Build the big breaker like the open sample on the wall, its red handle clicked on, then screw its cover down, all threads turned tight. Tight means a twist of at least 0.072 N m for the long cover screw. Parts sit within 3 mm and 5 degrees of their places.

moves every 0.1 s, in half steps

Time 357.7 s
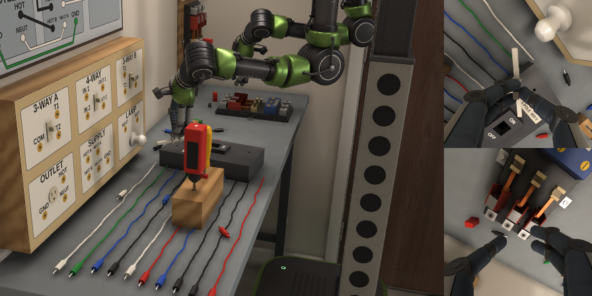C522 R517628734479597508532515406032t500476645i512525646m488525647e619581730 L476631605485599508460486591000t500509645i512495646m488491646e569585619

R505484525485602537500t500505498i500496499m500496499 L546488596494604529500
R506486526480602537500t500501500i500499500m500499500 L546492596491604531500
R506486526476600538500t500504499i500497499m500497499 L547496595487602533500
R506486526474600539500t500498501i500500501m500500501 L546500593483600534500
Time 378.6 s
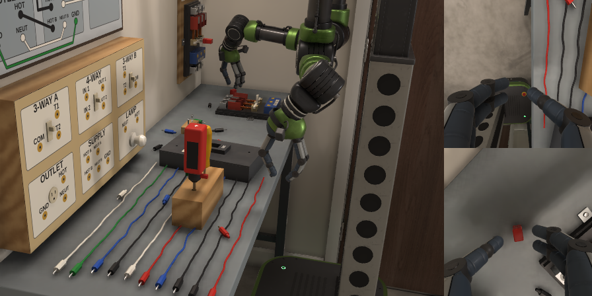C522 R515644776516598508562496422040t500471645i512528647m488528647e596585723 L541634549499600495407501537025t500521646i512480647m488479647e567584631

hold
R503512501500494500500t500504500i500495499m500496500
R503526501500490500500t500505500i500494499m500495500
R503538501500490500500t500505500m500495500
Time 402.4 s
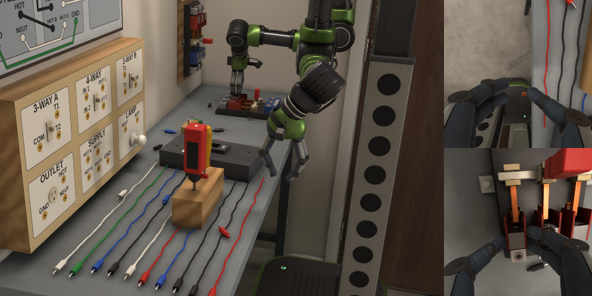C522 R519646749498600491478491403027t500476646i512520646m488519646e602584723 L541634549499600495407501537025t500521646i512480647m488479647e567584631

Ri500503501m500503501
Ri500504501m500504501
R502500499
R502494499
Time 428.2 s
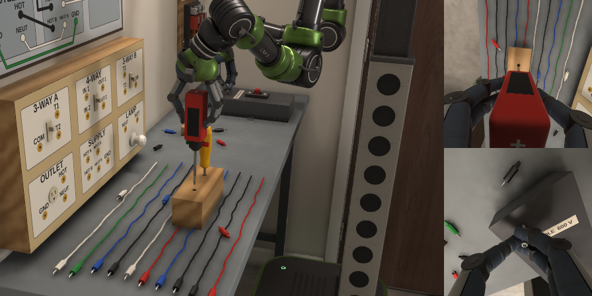C522 R508635732515598485570500572000t500496644i512504646m488504646e594585724 L491599537500600500403500526035t500527645i512475646m488475646e552581596

R502506503t500499500i500502500m500500499
R501512506t500492501i500509501m500506500
R501518506t500484501i500516501m500514500
R503518505t500483501i500516501m500515500
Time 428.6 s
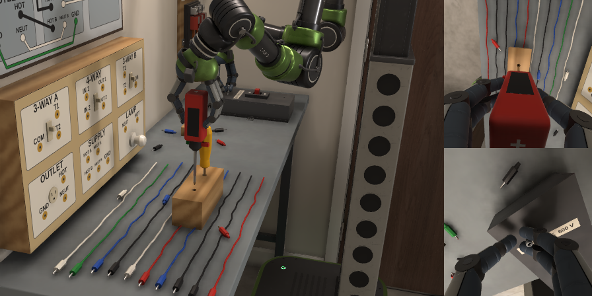C522 R508637733515598485570500572009t500486645i512513646m488512646e593585724 L491599537500600500403500526035t500527645i512475646m488475646e552581596

R504514502
hold
Ri500502500
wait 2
Rt500501500i500499500
R501498502
R501494502
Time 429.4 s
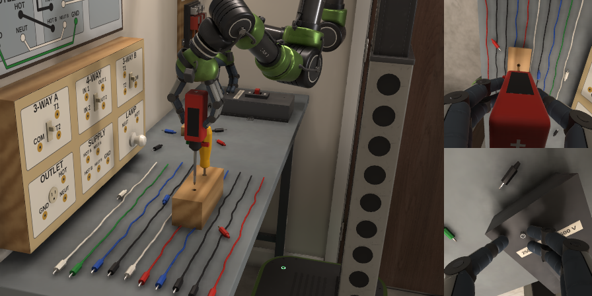C522 R508639733515598485570500572025t500478645i512520647m488520646e594585724 L491599537500600500403500526035t500527645i512475646m488475646e552581596

R500472500
R498448492500498500500
R482436457500492500500
R462440418500484500500
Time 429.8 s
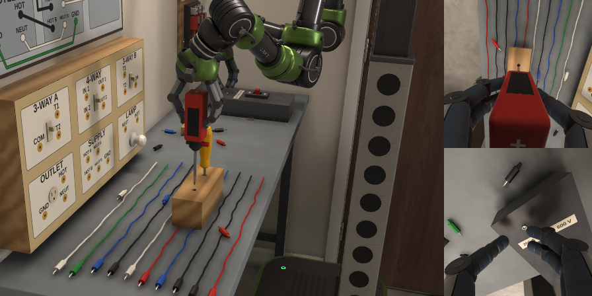C522 R507632731515598486569500572024t500479645i512520647m488520646e593585725 L491599537500600500403500526035t500527645i512475646m488475646e552581596

R445460381500478500500
R434482362500476500500
R431500353498476501500
R430510351498474501500
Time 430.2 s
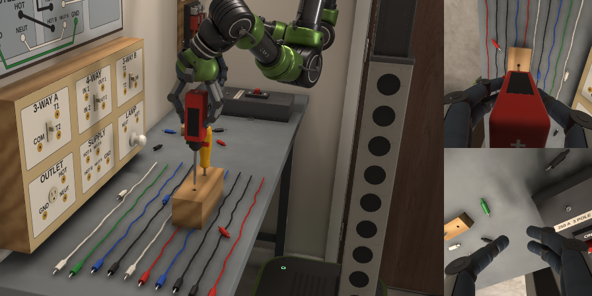C522 R497628710517598489559499581024t500479645i512520647m488520646e583584725 L491599537500600500403501526035t500527645i512475646m488475646e552581596

R431516350498474501500
R431520353498474501500
R432526354498476501500
R434534362498476501500
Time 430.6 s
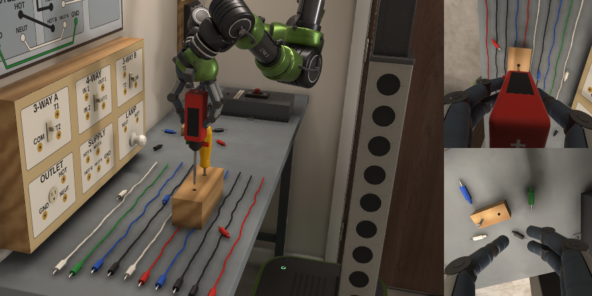C522 R485631686519598492546499589024t500479645i512520647m488520646e568581720 L491599537500600500403501526035t500527645i512475646m488475646e552581596

R449544391498482501500
R467550424497488502500
R485540463
hold
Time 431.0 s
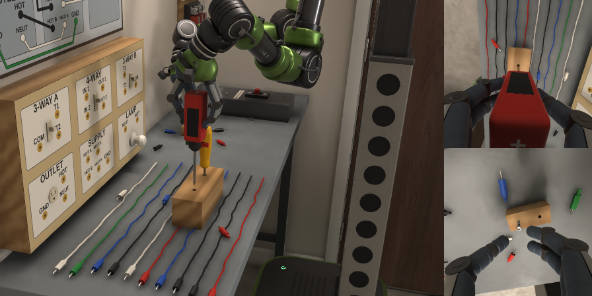C522 R478638670520598493539499592024t500479645i512520647m488520646e557577714 L491599537501600500403501526035t500527645i512475646m488475646e552581596

R500506500498500501500
hold
hold
hold
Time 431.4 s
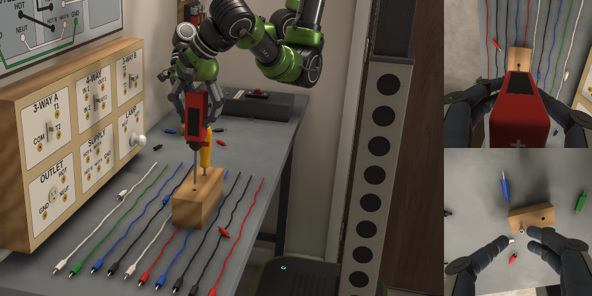C522 R478639670519598492538500592024t500479645i512520647m488520646e557577714 L491598537500600500403500526035t500527645i512475646m488475646e552581596

R503514501t500504500i500495500m500496500
R505530501
R505544501t500504500i500495500
R505544501t500504500i500495500m500496500
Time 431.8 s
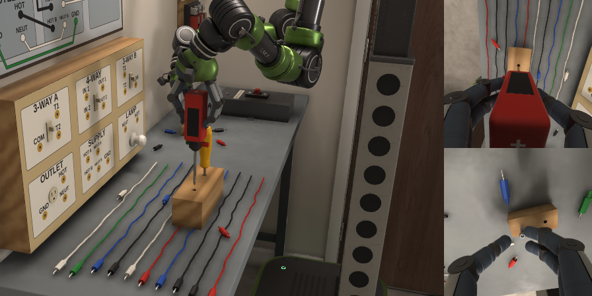C522 R478643670520598492539500592017t500482645i512516647m488517646e556577714 L491599537500600500403500526035t500527645i512475646m488475646e552581596

R504532502t500504500i500495500m500496500
Rt500504500i500495500
Rt500504500i500495500m500496500
Rt500504500i500495500m500496500
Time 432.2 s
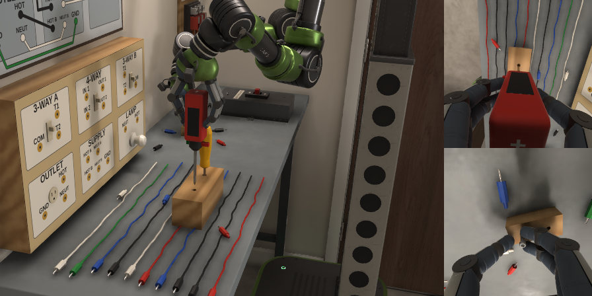C522 R478647670519598492539500592008t500487645i512511646m488513646e556577714 L491598537500600500403500526035t500527645i512475646m488475646e552581596

Rt500504500i500495500m500496500
Rt500504500i500495500m500496500
Rt500505500i500495500m500496500
Ri500501500m500496500
